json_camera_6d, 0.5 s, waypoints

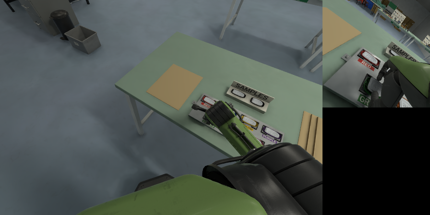R 239 47 665, 1 54 84, 60 -68 42, 17, tips 16 24 107, 18 67 108, 6 45 65, -10 42 58. Base. Camera 601, 0 -54 -84
{"arm": {"position": [0.239, 0.047, 0.665], "rotation": [-0.800, -0.502, 0.330, 0.601, -0.677, 0.425], "gripper": 0.017, "thumb": [0.016, 0.024, 0.107], "index": [0.018, 0.067, 0.108], "middle": [0.006, 0.045, 0.065], "ring": [-0.010, 0.042, 0.058]}, "base": [0.000, 0.000, 0.000]}

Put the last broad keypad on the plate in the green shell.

{"arm": {"position": [0.239, 0.047, 0.666], "rotation": [-0.798, -0.508, 0.324, 0.603, -0.677, 0.422], "gripper": 0.016, "thumb": [0.016, 0.024, 0.106], "index": [0.018, 0.066, 0.108], "middle": [0.006, 0.045, 0.065], "ring": [-0.010, 0.042, 0.058]}, "base": [0.000, 0.000, 0.000]}
